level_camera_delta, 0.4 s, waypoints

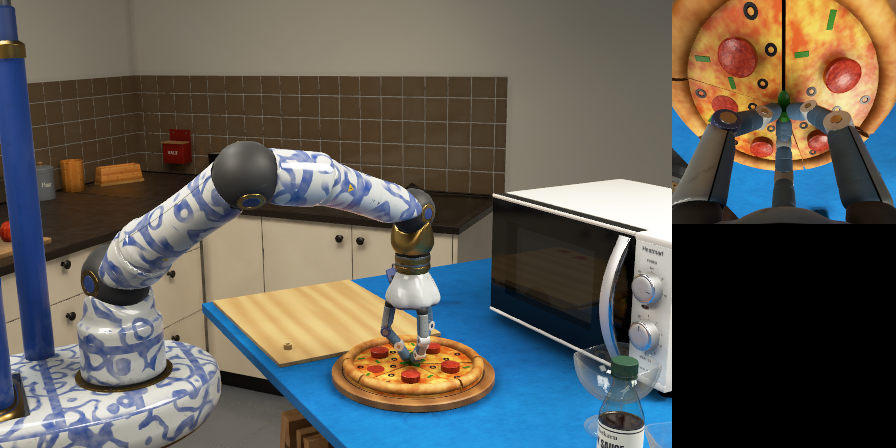R 122 534 1321, 0 100 0, 98 -1 -19, 7, tips 0 -12 145, 10 6 145, -9 5 146. Base. Camera 579, 0 22 97, 100 2 0

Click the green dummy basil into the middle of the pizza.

R500512500500500500512t500522487i473483478m528483477 B500500500
